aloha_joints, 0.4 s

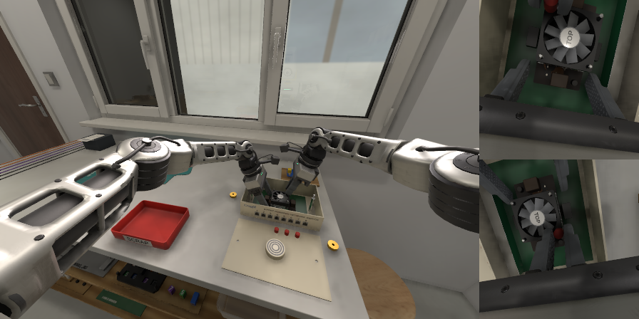R joints 96 5 -116 37 -50 71 117, 607 -44 62, 2 31 -95, 100 -4 1, 14. L joints 90 12 -111 47 -48 62 111, 584 28 22, -2 -48 -88, -100 4 0, 76. Torso joints 327. Base. Camera 126 22 427, 86 21 -47, 24 -97 0
[1.572, 0.203, -1.932, 0.820, -0.840, 1.088, 1.941, 0.69, 1.676, 0.087, -2.026, 0.654, -0.867, 1.237, 2.039, 0.13, 0.327, 0.000, 0.000, 0.000]

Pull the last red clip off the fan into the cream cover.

[1.556, 0.196, -1.937, 0.813, -0.847, 1.074, 1.936, 0.69, 1.690, 0.087, -2.021, 0.653, -0.864, 1.252, 2.042, 0.00, 0.326, 0.000, 0.000, 0.000]
